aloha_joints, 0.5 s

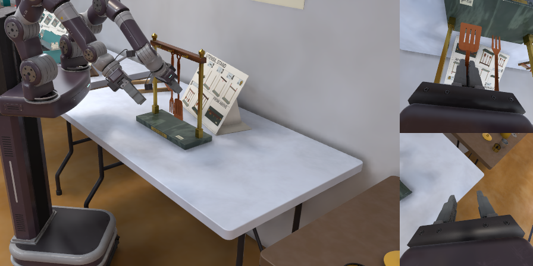R joints 16 -19 43 115 4 -9 145, 462 -311 1070, 73 -23 -64, 7 -92 40, 48. L joints -36 46 -5 91 127 -54 -65, 546 14 998, 46 45 -76, -70 72 0, 9. Torso joints 693. Base. Camera 776 -1724 1622, -7 90 -42, 100 9 3
[-0.625, 0.800, -0.083, 1.586, 2.225, -0.936, -1.141, 0.10, 0.287, -0.331, 0.747, 2.014, 0.070, -0.161, 2.536, 0.52, 0.693, 0.000, 0.000, 0.000]

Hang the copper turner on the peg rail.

[-0.570, 0.819, -0.084, 1.560, 2.210, -0.908, -1.179, 0.00, 0.287, -0.331, 0.747, 2.015, 0.075, -0.161, 2.531, 0.52, 0.693, 0.000, 0.000, 0.000]
